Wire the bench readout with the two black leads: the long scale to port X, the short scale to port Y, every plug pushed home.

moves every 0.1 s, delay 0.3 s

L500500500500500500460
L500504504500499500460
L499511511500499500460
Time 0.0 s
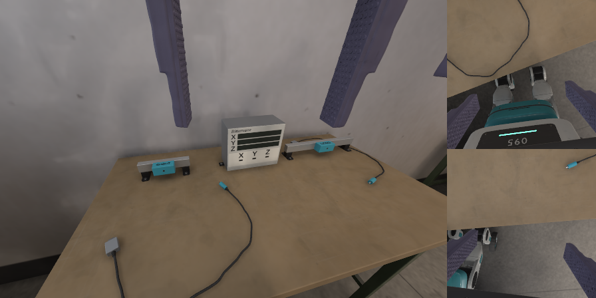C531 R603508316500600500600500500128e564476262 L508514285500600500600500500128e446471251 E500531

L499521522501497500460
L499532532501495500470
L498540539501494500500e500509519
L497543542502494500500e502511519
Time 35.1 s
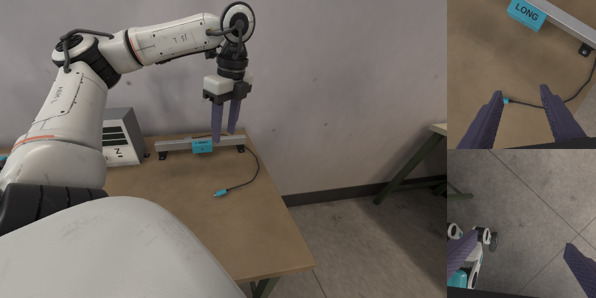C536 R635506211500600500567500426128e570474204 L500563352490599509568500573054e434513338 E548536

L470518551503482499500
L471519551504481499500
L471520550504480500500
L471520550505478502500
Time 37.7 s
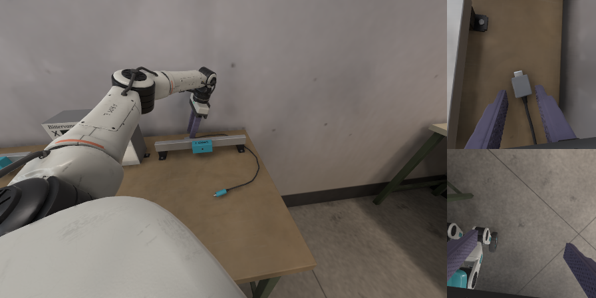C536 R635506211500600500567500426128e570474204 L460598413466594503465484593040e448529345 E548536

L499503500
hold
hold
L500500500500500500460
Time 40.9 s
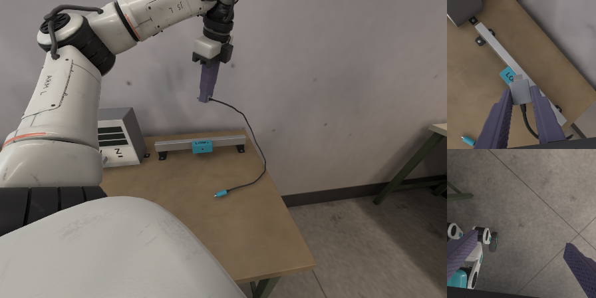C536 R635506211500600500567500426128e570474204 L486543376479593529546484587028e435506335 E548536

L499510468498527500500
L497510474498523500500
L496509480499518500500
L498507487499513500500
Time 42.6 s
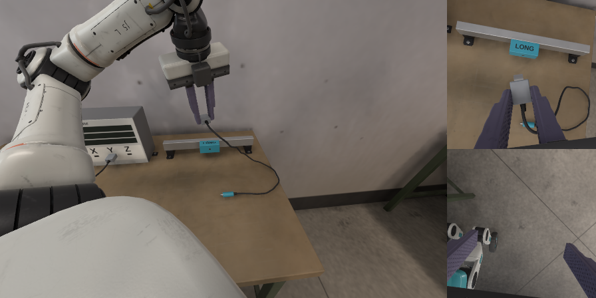C536 R635506211500600500567500426128e569474204 L487549352502594535591485538027e418518333 E548536

B500500571
B500500574
B500500575
B500500575
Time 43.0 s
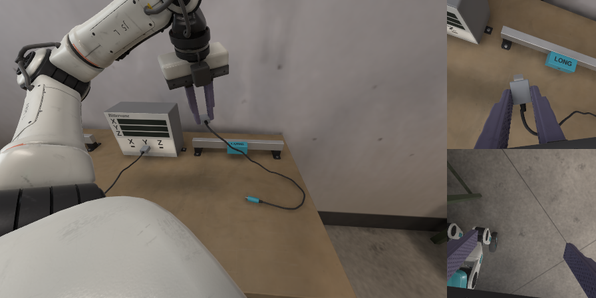C536 R635506211500600500567500426128e570474204 L486549352502594535591484538027e418518333 E548536

B500500574
B500500571
B500500566
B500500559
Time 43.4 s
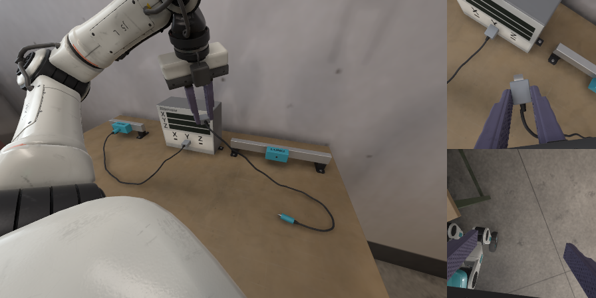C536 R635506212500600500567500426128e570474204 L486549352502594535591484538027e418519333 E548536

B500500551
B500500542
B500500533
R501500499 L501500500 B500500522
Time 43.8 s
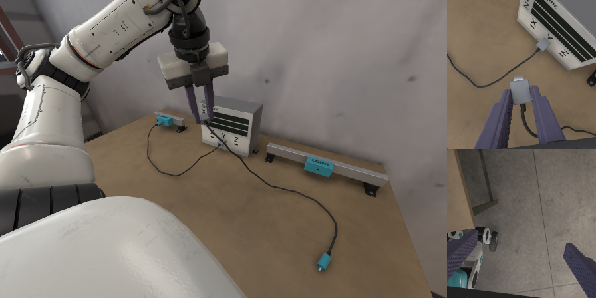C536 R635506212500600500567500426128e570474204 L486549352502594535591484538027e418519333 E548536

B500500511
R500500498 L502500499
hold
L500500500
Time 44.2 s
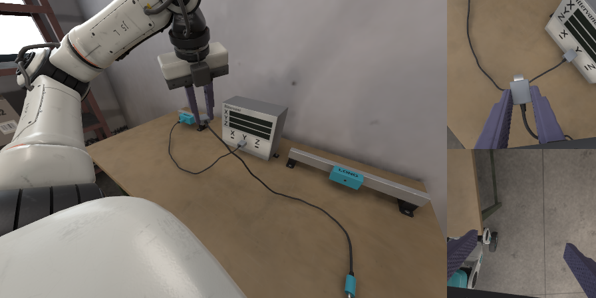C536 R635506211500600500567500426128e570474204 L487549352502594535591484538027e418518333 E548536

hold
hold
hold
L502505505500503500500
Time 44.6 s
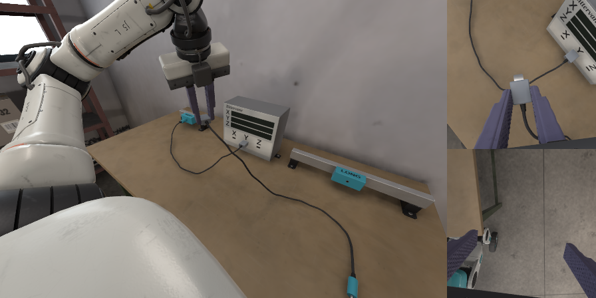C536 R635506211500600500567500426128e569474204 L487549352502594535591485538027e418518333 E548536

L504511512500507500500
L506520522500513500500
L509528529500518500500
L510532532500521500500
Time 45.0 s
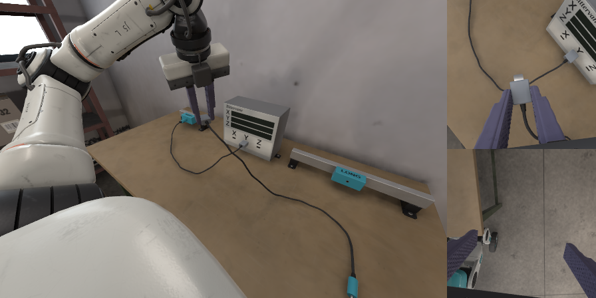C536 R635506211500600500567500426128e569474204 L487549352502594535592484537027e418519333 E548536

L511533532501523499500
L512533531501524499500
L512533530501525499500
L513533528501525499500
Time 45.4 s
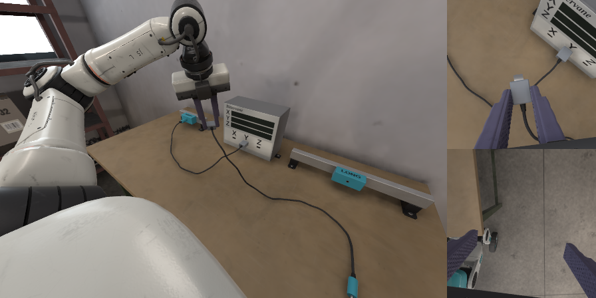C536 R635506211500600500567500426128e569474204 L491561364510594532598485512027e415527334 E548536

L513534526501526500500
L514533524501526500500
L514531523500524499500
L513525520500520499500
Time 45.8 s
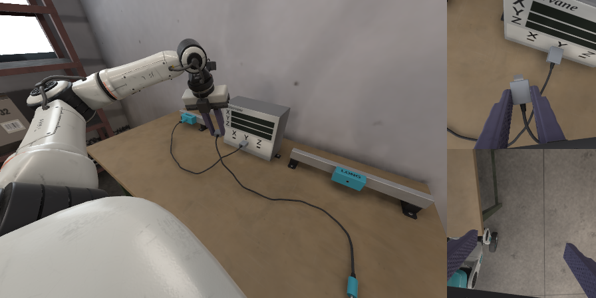C536 R635506211500600500567500426128e569474204 L496576377522594526595484474027e414532333 E548536

L513520517501515500500
L510513512501509500500
L507506508
L503502504501501499500
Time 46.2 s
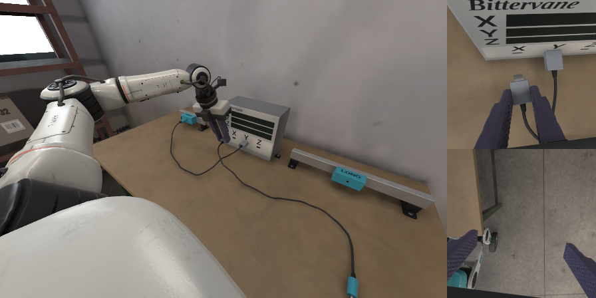C536 R635506211500600500567500426128e569474204 L502590387530594516580484442027e419532336 E548536

hold
hold
hold
hold
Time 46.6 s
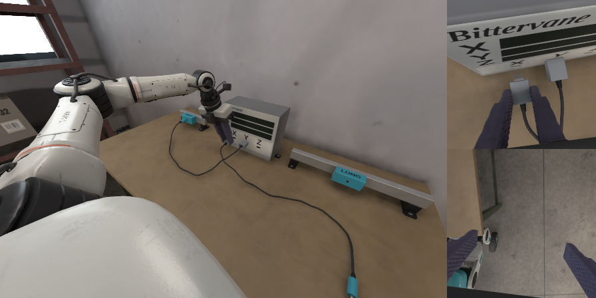C536 R635506211500600500567500426128e569474204 L505594391531594514575485436027e423531338 E548536

L501500500
L502500501500499502500
L503500503501497503500
L504500503
L504500503501498502500
L503500504
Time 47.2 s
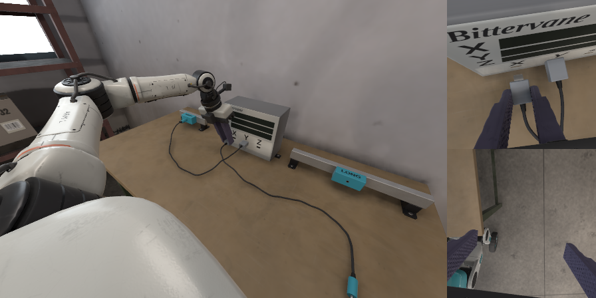C536 R635506211500600500567500426128e569474204 L505594391531594514575485436027e423530339 E548536

L503500504
L503500504
L503499505
L504500505
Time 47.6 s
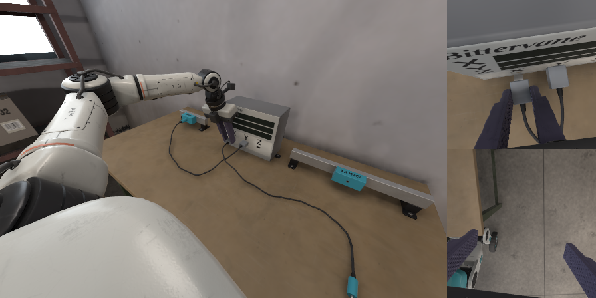C536 R635506211500600500567500426128e569474204 L507594393527595517578489438027e427529340 E548536

L505500506
L505500507
L506500507
L507500509
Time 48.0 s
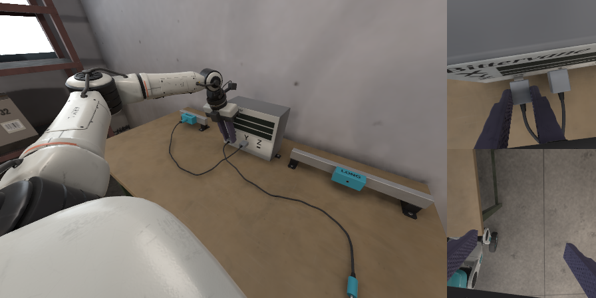C536 R635506211500600500567500426128e570474204 L508594395527595516578489438027e429528341 E548536

L508500510
L506500508
hold
hold
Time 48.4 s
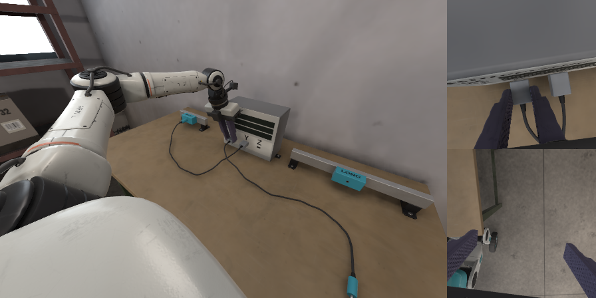C536 R635506211500600500567500426128e570474204 L509594396526595515578489438027e431528342 E548536

L503500503
L500501499
L499500498
hold
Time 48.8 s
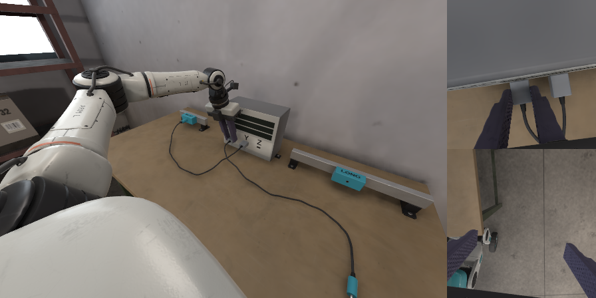C536 R635506211500600500567500426128e570474205 L509594396525596515578489438027e432528342 E548536

L500500498
hold
E498500
E481503
E452507
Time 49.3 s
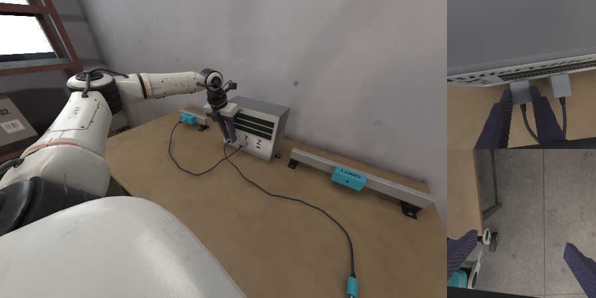C536 R635506211500600500567500426128e569474204 L509594395527595517578489438027e429528341 E548536

E419513
E395517
E388518
E401515
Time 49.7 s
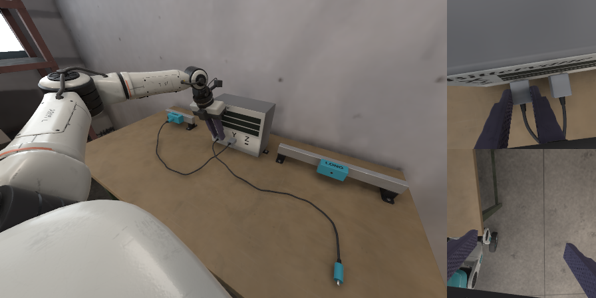C537 R636505227500600500575500434128e572474213 L489594395525595521585489448027e416528331 E541537

E431511
hold
hold
hold
